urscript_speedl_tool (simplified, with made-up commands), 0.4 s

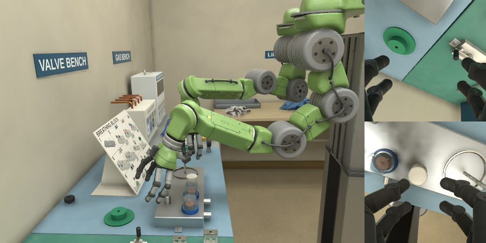R 20 389 1012, -2 100 0, -28 -1 96, 40, tips 18 -28 146, 18 28 146, -18 28 146, -18 -28 147. L -119 406 787, -49 87 -2, 39 20 -90, 96, tips 18 56 147, 18 -56 147, -18 -56 146, -18 56 146. Base. Camera 1407, -1 25 97, 100 3 0

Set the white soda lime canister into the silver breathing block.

right: speedl(in_tool([-0.054, 0.223, -0.087, -0.20, 0.21, 0.42]), a=5)
right: rq_move(175)
right: set_thumb([0.000, 0.000, 0.000])
right: set_index([0.000, 0.000, 0.000])
right: set_middle([0.000, 0.000, 0.000])
right: set_ring([0.000, 0.000, 0.000])
left: speedl(in_tool([0.000, 0.000, 0.000, 0.00, 0.00, 0.00]), a=5)
left: rq_move(61)
left: set_thumb([0.000, 0.000, 0.000])
left: set_index([0.000, 0.000, 0.000])
left: set_middle([0.000, 0.000, 0.000])
left: set_ring([0.000, 0.000, 0.000])
set_base([0.000, 0.000, 0.000])
